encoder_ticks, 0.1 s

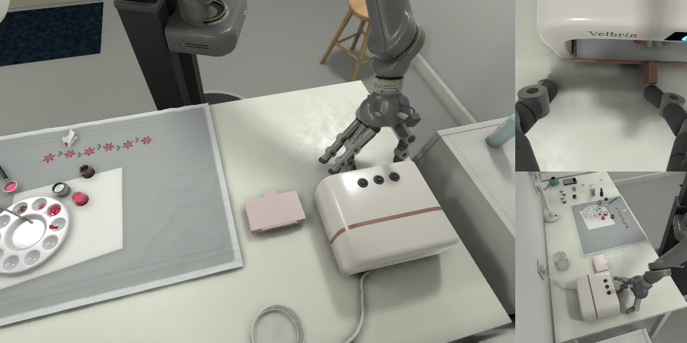R joints -5 45 -48 100 19 29 104, 590 -406 27, 16 -47 -87, -94 -35 2, 102, tips 0 -63 176, 30 124 157, 0 62 178, -30 124 157. Torso joints 576. Camera 353 -838 613, -7 51 -86, 99 16 2
1986,2562,1504,3187,2264,2381,3228,102,0,-63,176,30,124,157,0,62,178,-30,124,157,576

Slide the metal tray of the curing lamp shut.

1992,2563,1508,3182,2266,2376,3224,102,0,-64,176,30,124,157,0,61,178,-30,125,157,576
